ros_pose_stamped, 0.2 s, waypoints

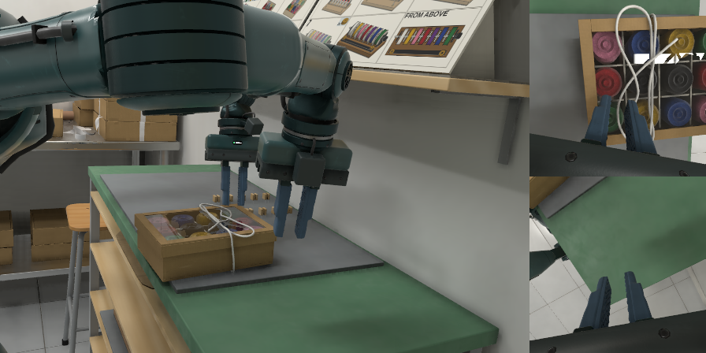R 435 -274 160, 0 15 -99, 95 -31 -5, 18. L 487 26 109, -7 -25 -97, -97 25 0, 18. Base. Camera 106 -809 369, 46 86 -22, 89 -45 9
right_pose: {position: {x: 0.4349, y: -0.2735, z: 0.1604}, orientation: {x: -0.807, y: -0.586, z: -0.045, w: 0.062}}
right_gripper: {position: 0.0185}
left_pose: {position: {x: 0.4866, y: 0.0263, z: 0.1092}, orientation: {x: 0.609, y: -0.783, z: 0.078, w: 0.104}}
left_gripper: {position: 0.0183}
base: {forward: 0.0000, left: 0.0000, turn_left: 0.000}

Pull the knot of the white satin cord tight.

right_pose: {position: {x: 0.4348, y: -0.2732, z: 0.1602}, orientation: {x: -0.806, y: -0.586, z: -0.043, w: 0.062}}
left_pose: {position: {x: 0.4859, y: 0.0218, z: 0.1002}, orientation: {x: 0.571, y: -0.811, z: 0.073, w: 0.108}}
base: {forward: 0.0000, left: -0.0001, turn_left: 0.000}
